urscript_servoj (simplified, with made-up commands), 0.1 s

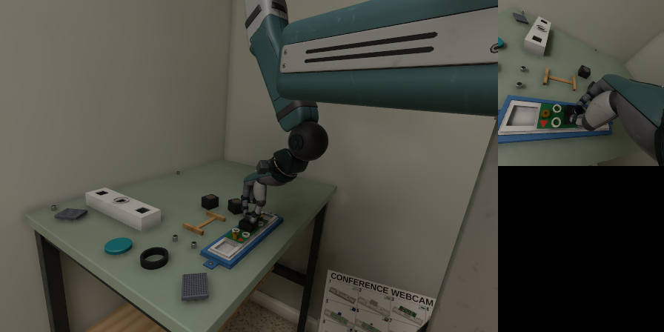R joints -7 74 140 -72 15, 345 60 859, 2 16 -99, 100 -8 0, 8, tips 14 31 124, 16 63 126, 7 44 64. Torso joints 837. Base. Camera -107 387 1133, 79 -55 -26, -55 -83 8
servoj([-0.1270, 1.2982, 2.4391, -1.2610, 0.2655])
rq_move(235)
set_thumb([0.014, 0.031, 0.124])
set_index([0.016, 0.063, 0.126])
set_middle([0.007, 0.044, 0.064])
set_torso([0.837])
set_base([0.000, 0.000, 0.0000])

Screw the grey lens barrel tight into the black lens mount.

servoj([-0.1323, 1.2904, 2.4387, -1.2493, 0.1857])
rq_move(226)
set_thumb([0.013, 0.028, 0.124])
set_index([0.016, 0.066, 0.125])
set_middle([0.007, 0.044, 0.066])
set_base([0.000, 0.000, 0.0002])
